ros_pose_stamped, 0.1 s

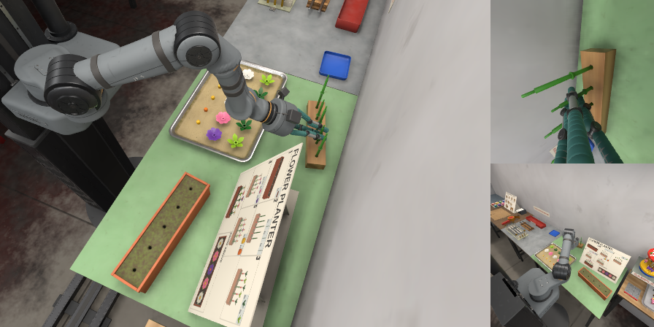R 761 250 81, 80 34 -50, -20 -63 -75, 14. Base. Camera 715 -353 871, -15 45 -88, 93 37 3
pose: {position: {x: 0.7614, y: 0.2496, z: 0.0814}, orientation: {x: -0.821, y: 0.273, z: -0.376, w: 0.332}}
gripper: {position: 0.0136}
base: {forward: 0.0000, left: 0.0000, turn_left: 0.000}

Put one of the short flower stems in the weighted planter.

pose: {position: {x: 0.7615, y: 0.2495, z: 0.0854}, orientation: {x: -0.821, y: 0.273, z: -0.376, w: 0.332}}
gripper: {position: 0.0088}
base: {forward: 0.0000, left: -0.0002, turn_left: 0.000}
